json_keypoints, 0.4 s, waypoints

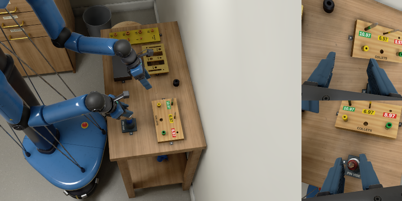R 472 -72 158, 42 34 -84, 63 -78 0, 30. L 536 103 135, 47 -13 -87, 23 -94 26, 60. Base. Camera 693 -716 1398, -9 49 -87, 99 14 -2
{"right": {"points": [422.1, -113.4, 258.7, 456.7, -53.1, 157.8, 488.0, -91.8, 157.7]}, "left": {"points": [479.0, 118.4, 239.2, 545.0, 65.7, 145.0, 526.8, 141.1, 124.3]}, "base": [0.0, 0.0, 0.000]}

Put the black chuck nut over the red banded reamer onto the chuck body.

{"right": {"points": [416.3, -118.2, 275.9, 451.1, -57.8, 175.1, 482.5, -96.5, 175.1]}, "left": {"points": [490.9, 121.7, 232.3, 563.0, 61.8, 140.4, 535.6, 161.4, 115.4]}, "base": [0.1, 0.0, 0.000]}
